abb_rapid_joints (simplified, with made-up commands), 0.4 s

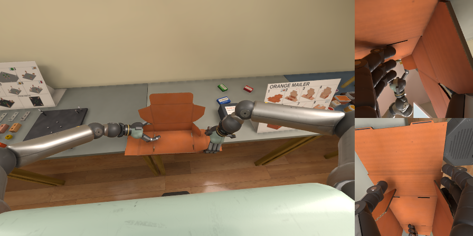R joints 64 57 -93 116 -58 -21 -38, 428 -205 36, 12 22 -97, -99 5 -11, 91, tips 0 -55 145, 23 54 147, 0 54 147, -23 55 146. L joints 52 52 -92 90 -15 24 -67, 517 90 47, 18 -86 -47, 94 2 33, 60, tips 0 40 145, 23 -38 146, 0 -38 147, -23 -38 147. Torso joints 876. Base. Head -5 54. Camera 123 -6 713, 58 -5 -81, -8 -100 0
T_ROB_R: MoveAbsJ [64.3,57.4,-92.5,115.9,-58.3,-20.5,-37.7], v10, fine, tool0;
T_ROB_R: g_MoveTo 91.2;
T_ROB_R: Set_thumb [0.0,-55.2,144.6];
T_ROB_R: Set_index [23.0,54.0,146.8];
T_ROB_R: Set_middle [0.0,53.6,146.8];
T_ROB_R: Set_ring [-23.0,55.1,146.4];
T_ROB_L: MoveAbsJ [52.0,51.7,-91.6,90.3,-14.9,23.8,-67.5], v10, fine, tool0;
T_ROB_L: g_MoveTo 60.1;
T_ROB_L: Set_thumb [0.0,39.7,144.7];
T_ROB_L: Set_index [23.0,-38.1,146.5];
T_ROB_L: Set_middle [0.0,-38.2,146.5];
T_ROB_L: Set_ring [-23.0,-38.2,146.5];
Set_torso [875.7];
Set_base [0.0,0.0,0.0];
Set_head [-4.6,54.3];

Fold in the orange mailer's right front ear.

T_ROB_R: MoveAbsJ [68.7,42.2,-93.1,105.4,-70.2,-17.5,-34.8], v200, fine, tool0;
T_ROB_R: g_MoveTo 91.9;
T_ROB_R: Set_thumb [0.0,-55.7,144.5];
T_ROB_R: Set_index [23.0,53.7,146.8];
T_ROB_R: Set_middle [0.0,53.5,146.7];
T_ROB_R: Set_ring [-23.0,53.5,146.5];
T_ROB_L: MoveAbsJ [50.8,51.2,-92.1,89.7,-13.7,22.9,-68.9], v30, fine, tool0;
T_ROB_L: g_MoveTo 58.9;
T_ROB_L: Set_thumb [0.0,38.2,144.5];
T_ROB_L: Set_index [23.0,-59.8,147.5];
T_ROB_L: Set_middle [0.0,-37.4,146.8];
T_ROB_L: Set_ring [-23.0,-37.4,146.8];
Set_torso [874.7];
Set_base [0.2,0.0,0.0];
